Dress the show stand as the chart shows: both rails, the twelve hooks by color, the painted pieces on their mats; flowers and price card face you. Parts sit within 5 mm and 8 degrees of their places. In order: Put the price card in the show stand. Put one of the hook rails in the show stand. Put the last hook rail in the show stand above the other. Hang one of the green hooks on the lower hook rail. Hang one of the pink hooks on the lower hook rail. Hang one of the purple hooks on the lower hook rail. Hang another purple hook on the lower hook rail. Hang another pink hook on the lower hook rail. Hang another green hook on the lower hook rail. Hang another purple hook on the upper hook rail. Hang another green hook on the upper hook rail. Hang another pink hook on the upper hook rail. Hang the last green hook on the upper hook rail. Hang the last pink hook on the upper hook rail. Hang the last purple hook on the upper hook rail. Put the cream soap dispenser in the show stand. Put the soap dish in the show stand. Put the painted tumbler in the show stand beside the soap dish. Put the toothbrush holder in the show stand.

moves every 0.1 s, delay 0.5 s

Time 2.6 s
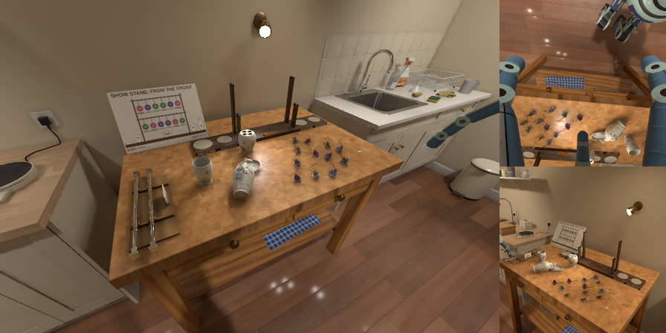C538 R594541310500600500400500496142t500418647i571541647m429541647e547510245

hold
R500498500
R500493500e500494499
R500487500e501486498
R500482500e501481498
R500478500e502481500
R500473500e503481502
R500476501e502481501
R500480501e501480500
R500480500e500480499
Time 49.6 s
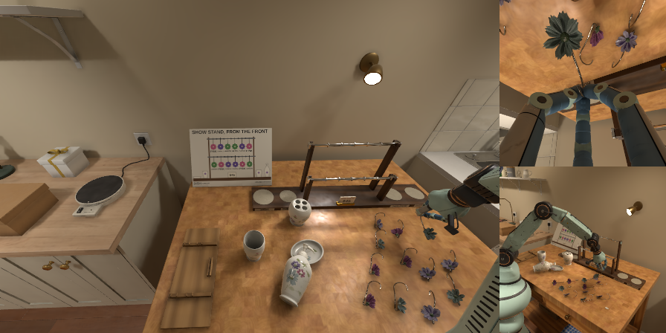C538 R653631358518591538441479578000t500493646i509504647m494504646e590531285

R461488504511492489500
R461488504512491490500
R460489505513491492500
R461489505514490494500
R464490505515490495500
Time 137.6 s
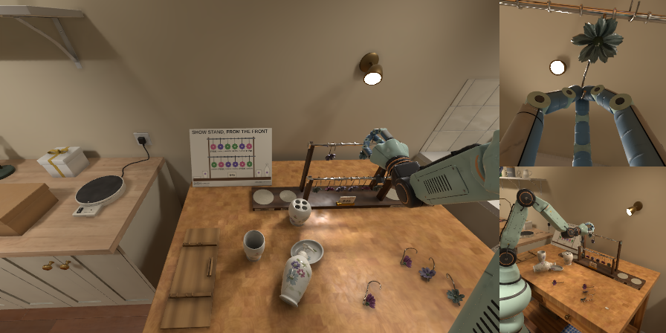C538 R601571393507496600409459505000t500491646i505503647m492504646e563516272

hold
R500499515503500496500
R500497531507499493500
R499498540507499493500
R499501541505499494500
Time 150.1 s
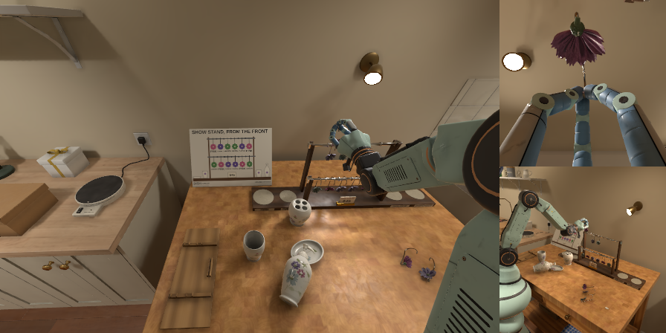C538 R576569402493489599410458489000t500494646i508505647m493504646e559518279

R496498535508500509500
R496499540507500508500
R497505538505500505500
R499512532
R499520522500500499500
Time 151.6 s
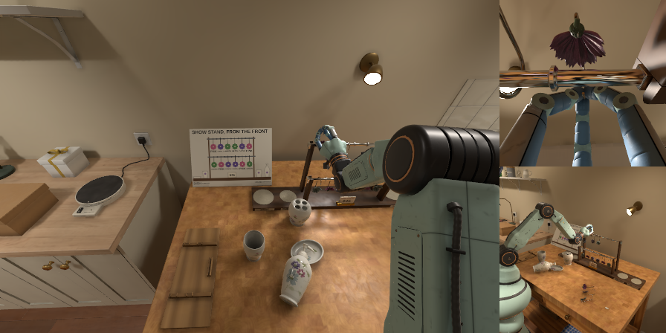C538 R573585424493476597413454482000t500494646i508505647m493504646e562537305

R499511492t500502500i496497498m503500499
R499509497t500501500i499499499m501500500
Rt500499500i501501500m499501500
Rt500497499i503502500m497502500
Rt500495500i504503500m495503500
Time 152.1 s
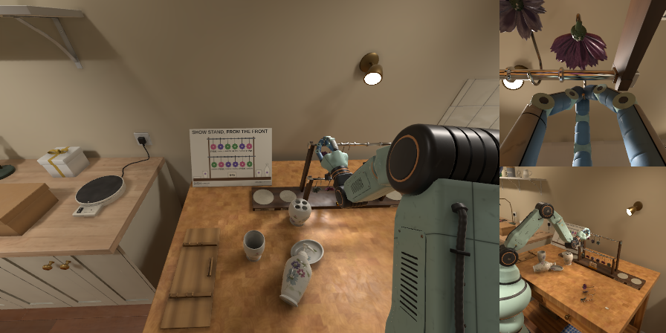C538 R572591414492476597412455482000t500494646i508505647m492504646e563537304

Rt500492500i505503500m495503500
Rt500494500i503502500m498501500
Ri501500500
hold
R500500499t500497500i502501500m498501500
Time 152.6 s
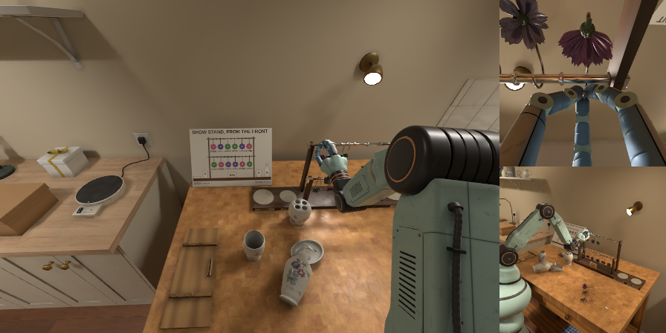C538 R572594413492476597412455482004t500492646i510506647m491505646e563538305

R501500489t500496500m497502500
R502500475499500500500t500497500
R506501463495502501500
R511504456490505501500
R516507456487507501500
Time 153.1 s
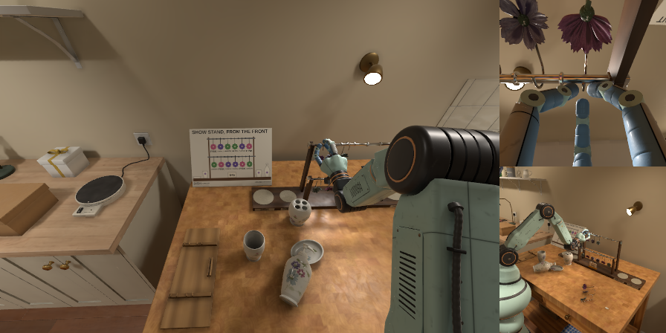C538 R572594413492476597412455482013t500485646i513508647m488507646e563538305

R519508461486508500500
R522509466485509500500
R522510469485510500500
R524510470485510501500
R525510471484510501500
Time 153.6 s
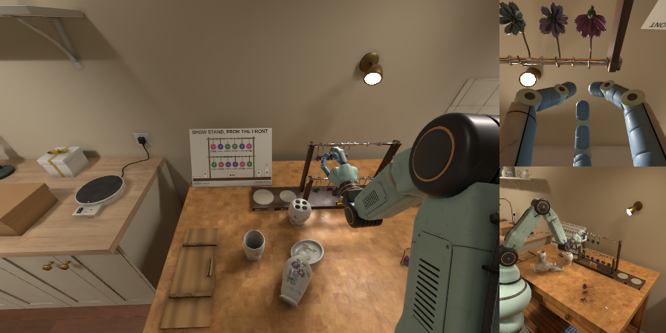C538 R576596396497486599412453491019t500482646i515509647m485509646e563530297

R526511472485510501500
R528512471486511502500
R530514471485512502500
R530514471485512503500
R531514471486511504500
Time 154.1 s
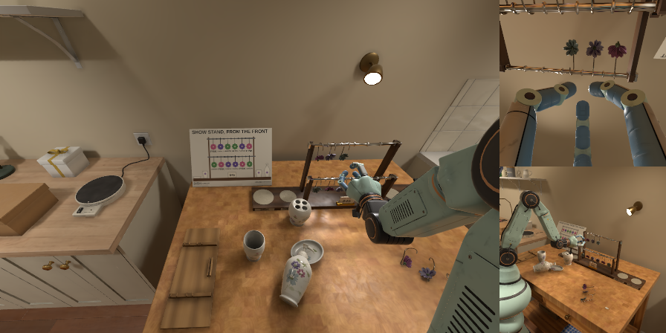C538 R589602377515514598414453520019t500482646i515509647m485509646e562519279

R531514472487511504500
R532515473487512504500
R532515474487512505500
R532515474487512505500
R532516474487512506500
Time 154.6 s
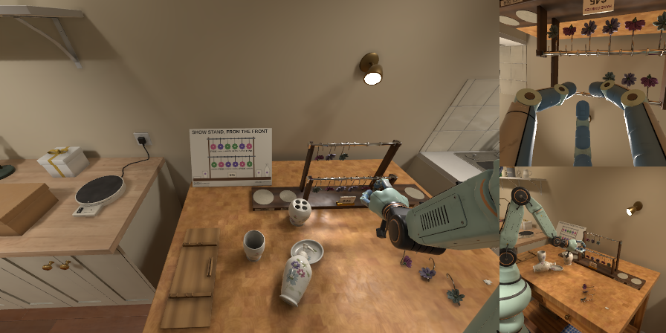C538 R605610361532540586423459548019t500482646i515509647m485509646e559513267

R531517476488512507500
R531517477488512507500
R531517477488511508500
R531517478488511509500
R531518478489511510500
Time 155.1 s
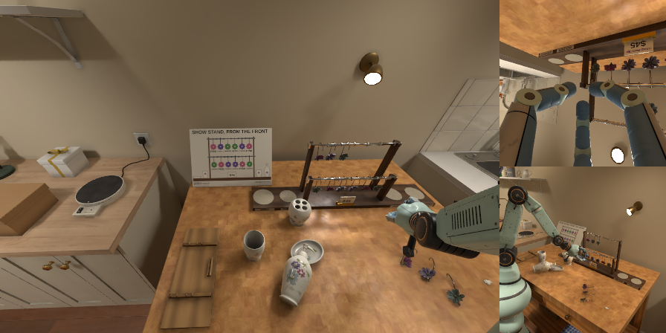C538 R623619345544562565439467572019t500482646i515509647m485509646e560513263

R530519479489510510500
R529520480490509511500
R529522481491510511500
R529527483491510511500
R529533484491509511500
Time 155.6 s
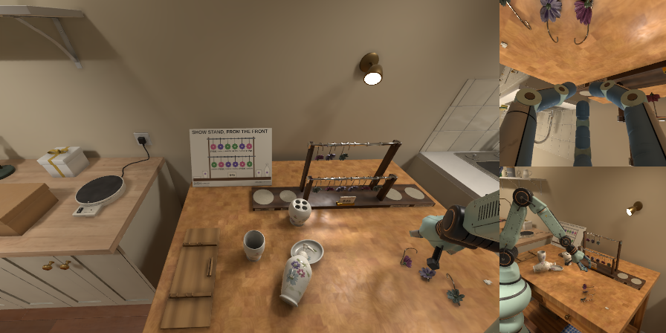C538 R639629333544581540461477589019t500482646i515509647m485509646e568515267

R523534489493506508500
R515531495496503505500
R508521499498502503500
R503508500
R500500500500500499500
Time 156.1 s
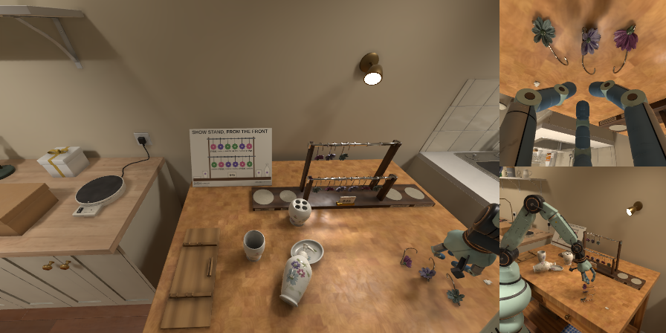C538 R655643322529594517482488598019t500482646i515509647m485509646e583523274

hold
R500500500
hold
hold
hold
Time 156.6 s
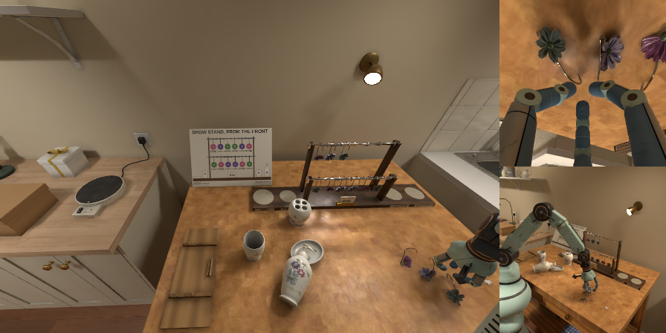C538 R660654319523597510487492599019t500482646i515509647m485509646e595532280

R501501500
R505510501500502500500
R509519501499504500500t500505500i495497500m504498500
R508520501499503500500
R505515501t500505500i495497500m504498500
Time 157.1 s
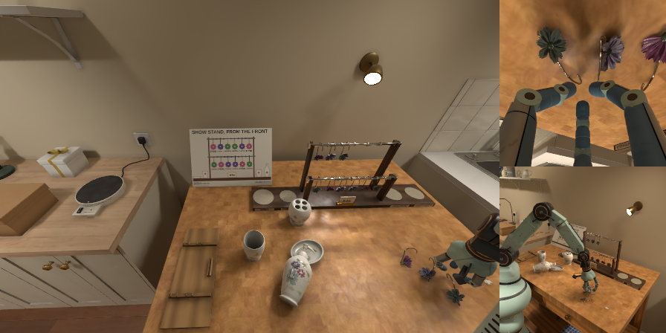C538 R660654319524597510487492599019t500482646i515509647m485509646e595532280

R502507501t500505500i495497499m504497500
Rt500505500i495497499m504497500
Rt500505500i495497500m504497500
Rt500503500i498499500m505498500
Rt500499500i501500500m505498500
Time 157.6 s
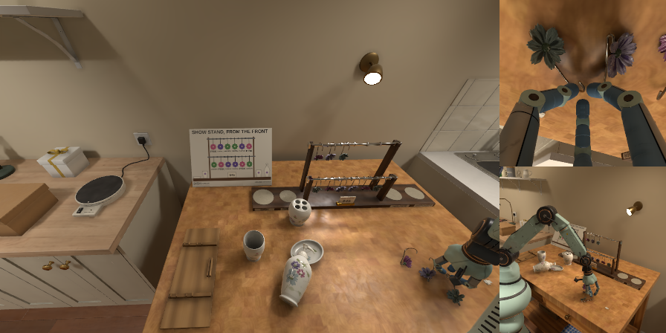C538 R663661320524597509491493599012t500486646i512507647m487507647e599536282

Rt500503499i496497498m503499499
Rt500505497i493495496m503497497
Rm502498497
Ri494496497
Rt500504498i495496497
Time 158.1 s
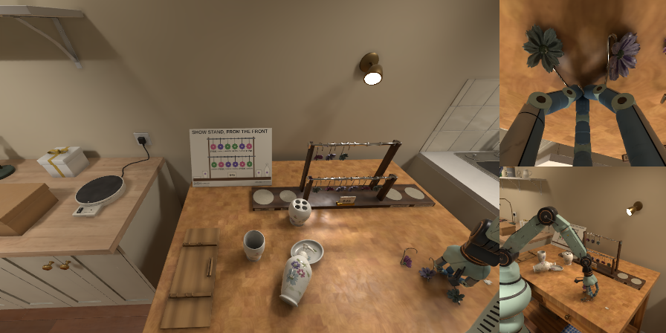C538 R664662320524597509491493599002t500491647i508505648m492505647e600537283

hold
hold
hold
R500486500501500499500
R499470502502500497500
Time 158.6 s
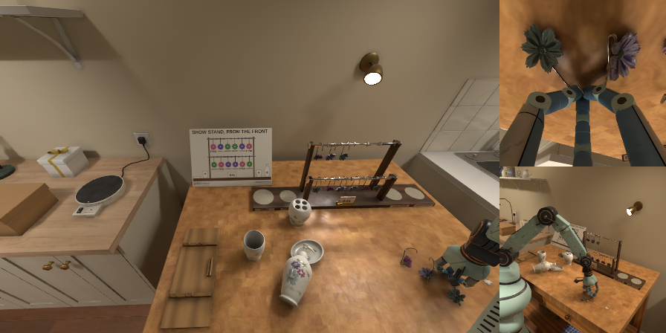C538 R664662320524597509491493599000t500491646i506504647m493504646e600537283

R495459505504498493500
R491454510506497490500
R488457514508496488500
R486461517510494487500i497495498
R484464518511494488500
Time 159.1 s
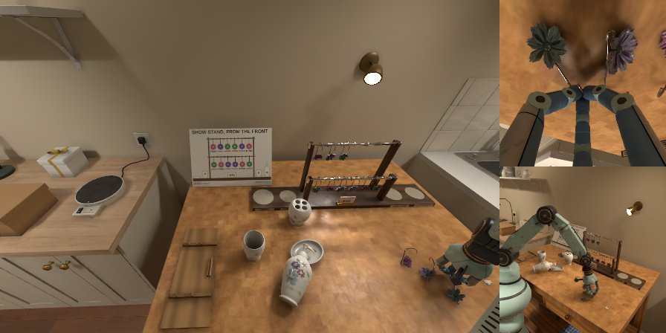C538 R664658320525596510491492599000t500491647i506504647m493504646e598536282

R484468519511494489500
R484470520512493489500
R483471521513492490500
R481471522514492492500
R480472524514491493500
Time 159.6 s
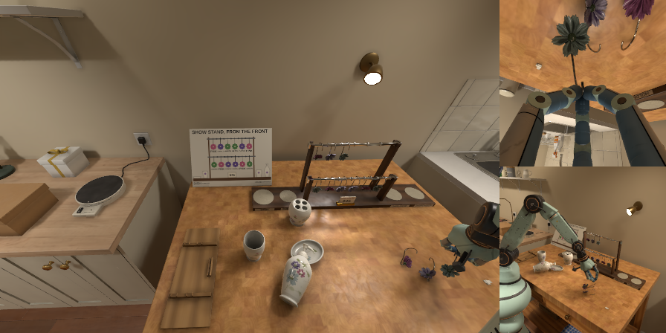C538 R658634327543586526480481596000t500491647i506504647m493504646e583522274

R480473525514491494500
R480473525514491495500
R480473525514490496500
R481474525514489497500m501498499
R481474526515488498500
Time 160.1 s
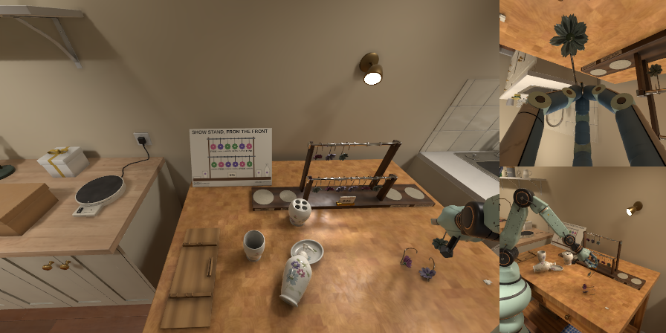C538 R649617339552568552463464585000t500491647i506504647m493504646e570515266

R481475527514488499500
R482476527513488499500
R482476527514488500500
R484478526513488501500
R484479526513487501500
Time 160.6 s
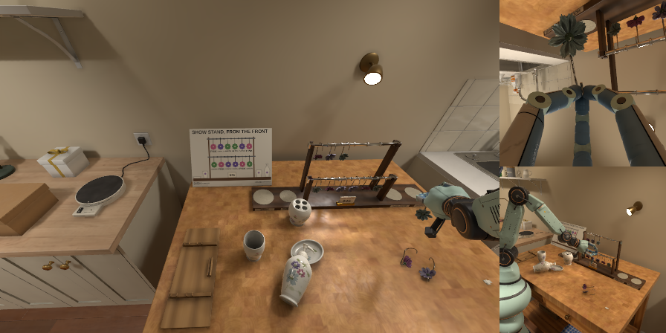C538 R638601354545547576445448565000t500491647i506504647m493503646e564513263

R485480526512486502500
R487481526512486502500
R488482525511486502500
R488483525511485502500
R489484526510485502500
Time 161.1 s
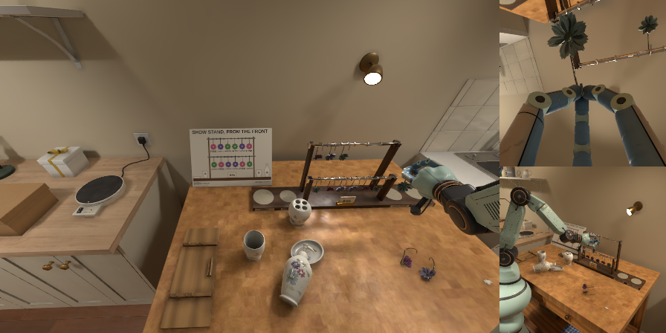C538 R628588369526526593433435537000t500491647i506504647m492503646e565514265

R490485528510485502500
R491485533510485501500
R491486536510485499500
R493490534508489498500
R496493530506493498500
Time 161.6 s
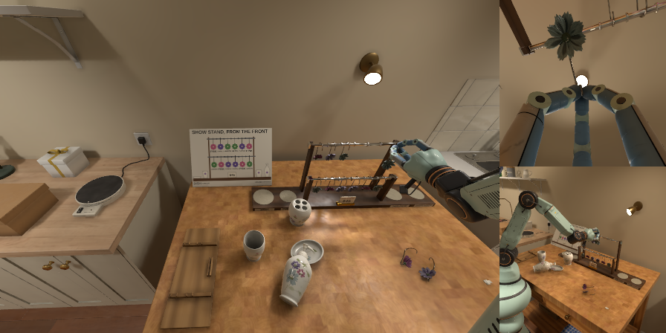C538 R620577383499506600430428504000t500491647i506504647m492503646e572518272

R498496517503497498500
R500499504501499499500
hold
hold
hold
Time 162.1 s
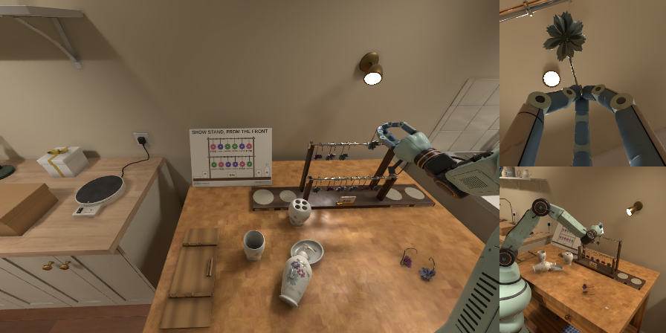C538 R614570401475491596432430476000t500491647i506503647m492503646e581528285

hold
R500496515499498498500
R501492530498496497500
R501495540498496497500
R500499542499498497500
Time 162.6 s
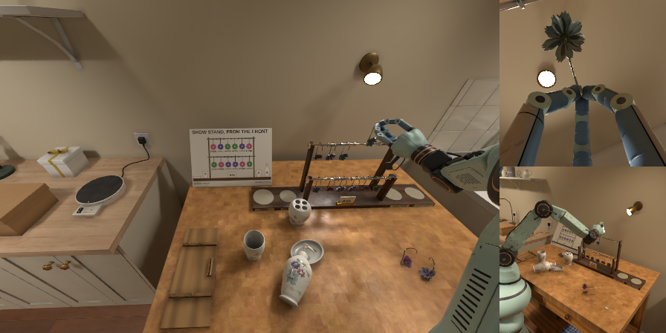C538 R614569404472489596432432473000t500491647i506503647m492503646e583531288

R499507536
R498515528500500500500t500505498m502499500
R499521518
R500525509
R500526500
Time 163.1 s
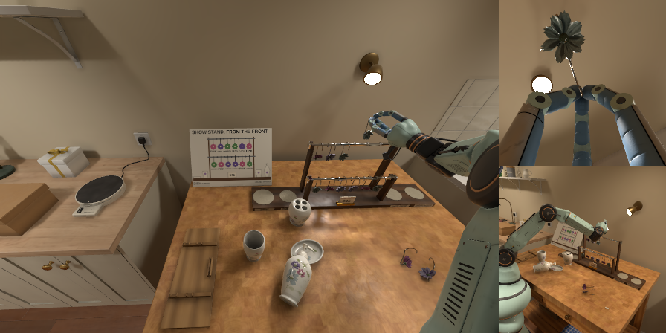C538 R614567417467493594431434471000t500491647i506503647m492503646e585536294

R500526493
R500523489
R501521488
R501516484
R501511481
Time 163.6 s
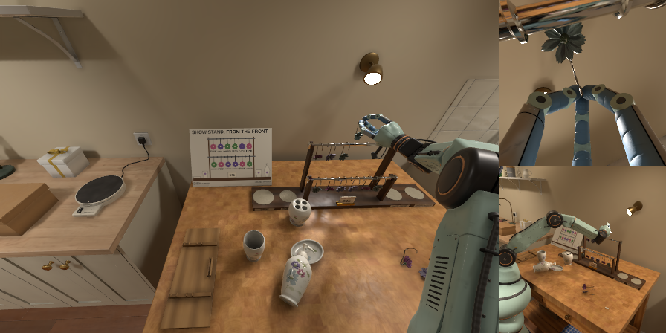C538 R614577428467493594430434471000t500491647i506503647m492504647e588547303

R500508480
R500508482
R500510488
R501511493t500504498i497497498
R501508497t500501499i499499499m501500499
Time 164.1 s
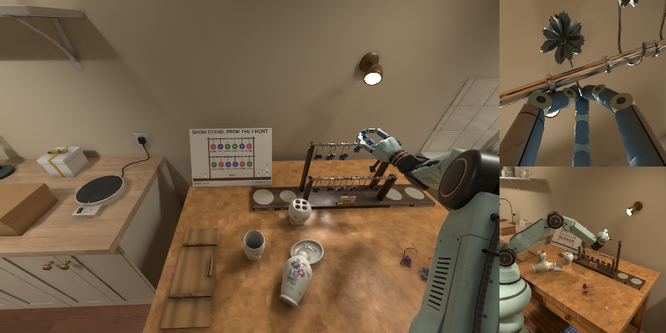C538 R614588421467493594430434471000t500492647i506503647m492504647e590548303

Rt500499500i501501500m499501500
R500501500t500497500i503501500m497502500
Rt500495500i504502500m495503500
Rt500494500i506503500
Rt500496500i504503500
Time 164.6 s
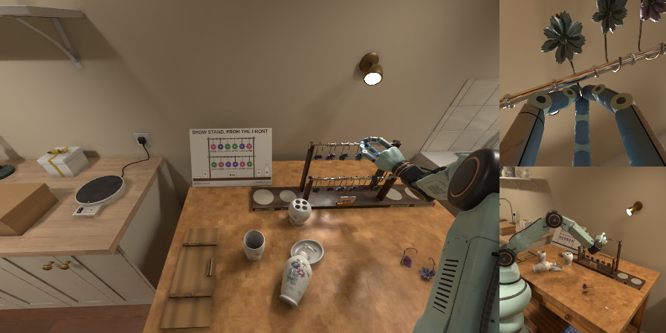C538 R614593414467493594430434471000t500491647i506504647m492504647e591546301

hold
hold
R500500485499500501500t500495500i503502499m497502500
R501501469498501502500t500494500
R504502457494503504500t500497500
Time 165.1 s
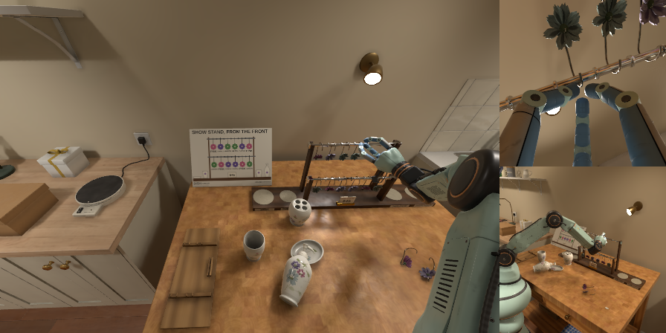C538 R614593414467493594430434471011t500486646i511506647m488506646e591546301

R507507451489505506500t500500501i501501500
R510511453486505508500t500501500
R513514457485504508500t500501500
R515515460484503508500
R515516462484503509500
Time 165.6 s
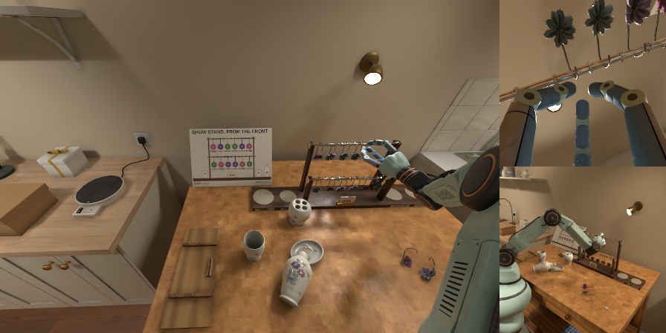C538 R615594405469495595431432474019t500481646i515509646m485508646e591543298

R516518464484504509500
R517519464484506508500
R518520465484506508500
R519521464484507508500
R519523465485507508500
